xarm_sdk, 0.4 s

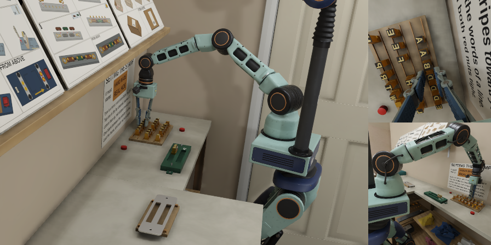R 660 -36 871, 0 0 -100, 97 22 0, 24. Base. Camera -293 1864 1665, 34 -87 -35, -91 -40 10
arm.set_servo_cartesian([660.2, -35.7, 871.4, 179.8, -0.1, 102.8])
arm.set_gripper_position(148)
base.move(0.0, 0.0, 0.0)

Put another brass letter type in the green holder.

arm.set_servo_cartesian([660.3, -35.7, 871.2, 179.8, -0.1, 102.5])
arm.set_gripper_position(75)
base.move(-0.1, -0.1, 0.0)
